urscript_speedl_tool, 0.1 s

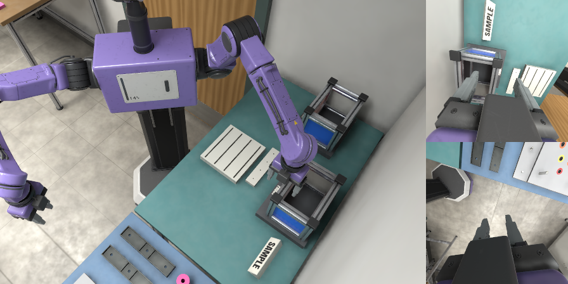R -488 942 347, 0 100 0, -20 0 -98, 38. L 230 945 449, -1 100 -2, -79 1 62, 80. Base. Camera 1239, 1 84 54, 100 -1 0

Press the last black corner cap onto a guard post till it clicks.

speedl(in_tool([0.000, 0.000, 0.000, 0.00, 0.00, 0.00]), a=5) # right
rq_move(153) # right
speedl(in_tool([0.082, 0.068, 0.001, 0.00, -0.04, 0.01]), a=5) # left
rq_move(39) # left
set_base([0.000, 0.000, 0.00])
